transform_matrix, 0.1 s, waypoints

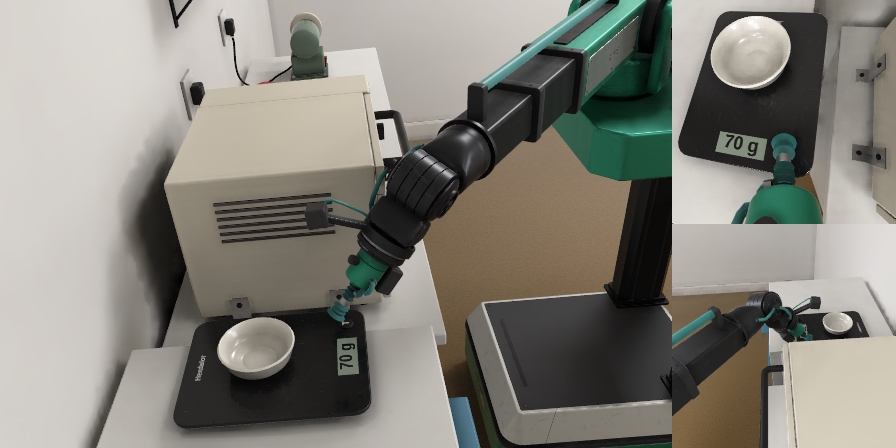R 610 575 38, 59 18 -78, 34 -94 4, 40. Camera 574 1155 540, 3 -84 -54, -100 2 -9
matrix: 0.730 0.339 0.594 0.610 0.288 -0.940 0.183 0.575 0.620 0.037 -0.784 0.038; gripper: 0.040

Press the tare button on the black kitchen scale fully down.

matrix: 0.730 0.347 0.588 0.610 0.293 -0.937 0.190 0.575 0.617 0.034 -0.786 0.024
